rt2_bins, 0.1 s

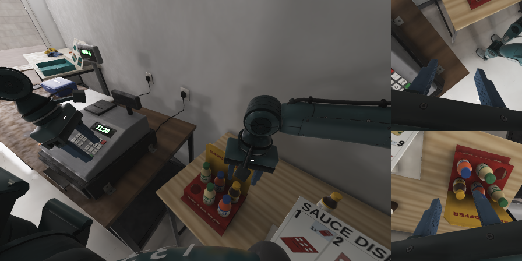R 384 12 256, 3 0 -100, -12 99 0, 52. L 276 429 306, 20 -28 -94, -84 -54 -2, 61. Base. Camera 108 33 628, 71 30 -64, 39 -92 0

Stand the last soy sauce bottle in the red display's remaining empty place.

0 137 109 129 127 124 112 134 128 128 128 128 128 128 113 128 128 128
